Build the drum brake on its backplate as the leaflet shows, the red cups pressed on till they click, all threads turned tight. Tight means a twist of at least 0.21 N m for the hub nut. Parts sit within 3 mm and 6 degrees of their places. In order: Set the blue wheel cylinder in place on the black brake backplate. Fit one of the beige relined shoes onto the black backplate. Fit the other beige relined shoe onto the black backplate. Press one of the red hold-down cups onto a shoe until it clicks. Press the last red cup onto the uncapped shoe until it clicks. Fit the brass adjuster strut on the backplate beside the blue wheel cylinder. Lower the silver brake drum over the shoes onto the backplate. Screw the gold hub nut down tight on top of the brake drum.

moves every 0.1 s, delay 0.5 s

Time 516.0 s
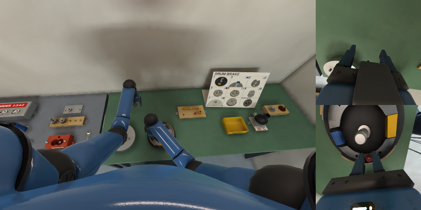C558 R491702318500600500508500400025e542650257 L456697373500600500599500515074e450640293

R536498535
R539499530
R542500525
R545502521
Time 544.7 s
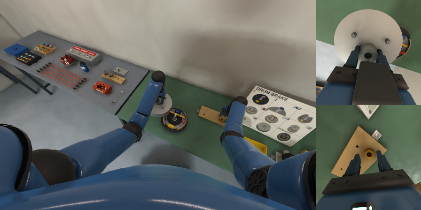C558 R627711352500600500538500407048e584635286 L503673365500600500596500473052e470635295

L521503487
L511504493
L504505497
L500502499
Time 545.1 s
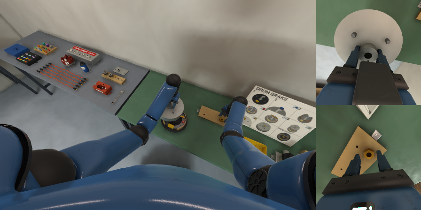C558 R627711352500600500538500407048e584635286 L522670355499600500591500459052e478634292

L499499499
hold
hold
L500495499
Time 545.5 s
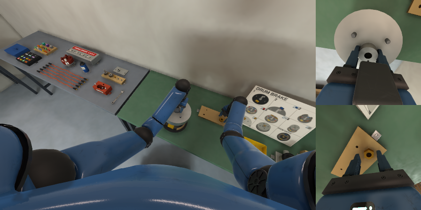C558 R627711352500600500538500407048e584635286 L532673350500600500590500456052e482634290

hold
hold
hold
hold
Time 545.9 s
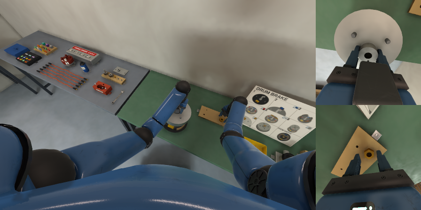C558 R627711352500600500538500407048e584635286 L532675350500600499590500456052e482634290

L499495498
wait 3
L500499498
L500503498
L499506498
L499506498500501500500
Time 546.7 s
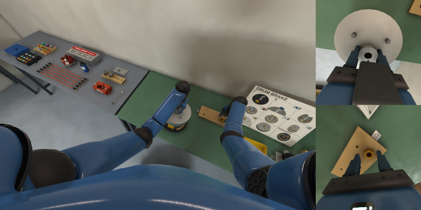C558 R627711352500600500538500407048e584635286 L532675349500600499590500456052e482634290

L499506499
L500506499
L500506499
L500506499
L500507499
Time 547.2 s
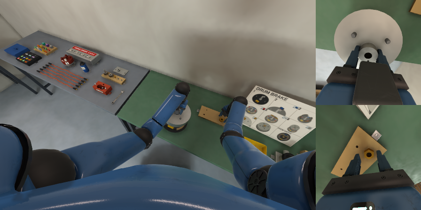C558 R627711352500600500538500407048e584635286 L532678349500600499590500456052e481635289

L500507499
L499508499
L500509499
L500510499
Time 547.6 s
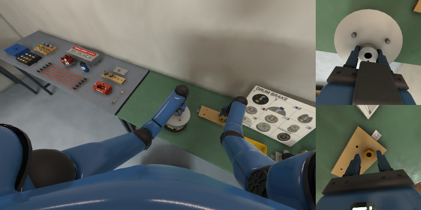C558 R627711352500600500538500407048e584635286 L532683349500600499589500455052e481635288

L500510498
L500509498
L500508499
L500507499
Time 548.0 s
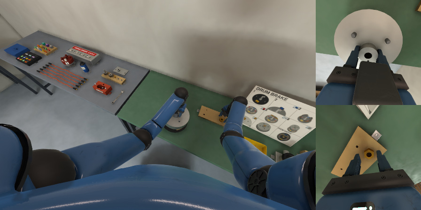C558 R627711352500600500538500407048e584635286 L532688349500600500589500455052e481636288

L500504499
L500502499
L500501499
hold
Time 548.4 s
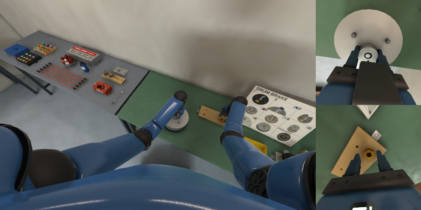C558 R627711352500600500538500407048e584635286 L532695349500600500589500455052e480636288

hold
hold
L500496500
hold
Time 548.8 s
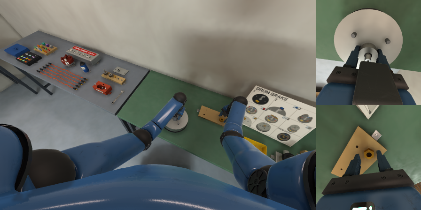C558 R627711352500600500538500407048e584635286 L532699349500600499589500455052e481636288

hold
hold
L500496499
hold
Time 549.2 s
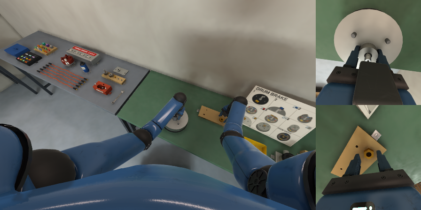C558 R627711352500600500538500407048e584635287 L532699349500600499589500455052e481635288

hold
hold
hold
hold
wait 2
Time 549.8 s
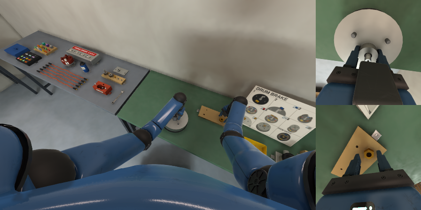C558 R627711352500600500538500407048e584635286 L532699349500600499589500455052e481636288

hold
L500499499500500500516
hold
hold
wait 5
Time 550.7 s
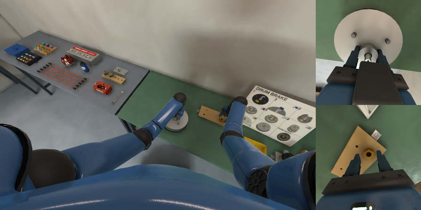C558 R627711352500600500538500407048e584635287 L532699350500600500589500455059e481635289

hold
hold
L499500500
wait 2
L500500500
hold
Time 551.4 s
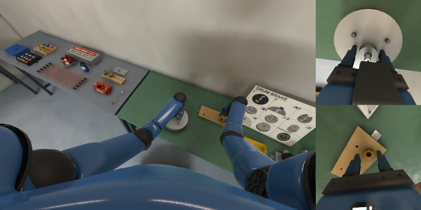C558 R627711352500600500538500407048e584635287 L532699350500600499589500455068e481635289

L500498500
L500489500
L499479498
L492474490
L482474480500499500500
L473483471
L467494465
L465502463500499501500
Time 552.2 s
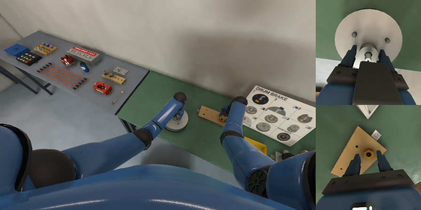C558 R627711352500600500538500407048e584635287 L532697350500600499589500455068e481635288

L465506463500498501500
L467511464
L469516466
L470520467499499500500
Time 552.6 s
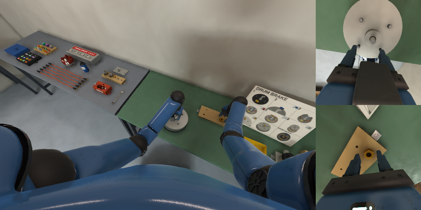C558 R627711352500600500538500407048e584635287 L525687342500600500590500456068e474642281

L472522470
L478519477
L486513485
L493507493
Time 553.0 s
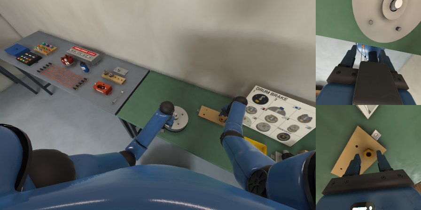C558 R627711352500600500538500407048e584635287 L510689326500600500591500458068e461649265

L498502498
hold
hold
R500505499500502500500
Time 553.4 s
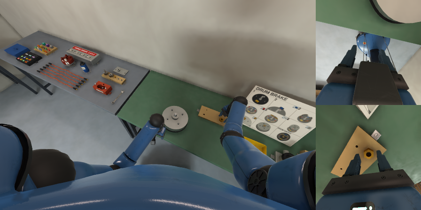C558 R627711352500600500538500407048e584635287 L498698313500600500591500458068e449652251

R500511499500503500500
R500513500
R500510500
R500505500
